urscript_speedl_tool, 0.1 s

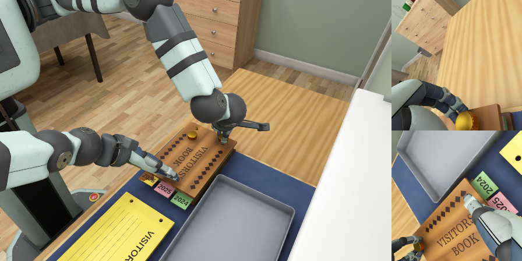R -53 450 433, 69 3 72, 22 94 -26, 25, tips 47 87 62, 22 121 81, 4 129 86, -15 121 82. L 78 526 538, -1 100 1, 5 1 -100, 20, tips 12 -24 104, 20 -57 105, 6 -56 105, -9 -35 49. Base. Camera 595, 0 68 73, 100 -1 0

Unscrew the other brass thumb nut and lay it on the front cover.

speedl(in_tool([0.002, 0.000, -0.004, 0.00, 0.00, 0.00]), a=5) # right
rq_move(172) # right
set_thumb([0.000, 0.000, 0.000]) # right
set_index([0.000, 0.000, 0.000]) # right
set_middle([-0.001, 0.017, -0.026]) # right
set_ring([0.000, 0.000, 0.000]) # right
speedl(in_tool([0.000, 0.017, -0.001, -0.08, 0.05, -1.91]), a=5) # left
rq_move(238) # left
set_thumb([0.000, 0.000, 0.000]) # left
set_index([0.000, 0.000, 0.000]) # left
set_middle([0.000, 0.000, 0.000]) # left
set_ring([0.000, 0.000, 0.000]) # left
set_base([0.000, 0.000, 0.00])
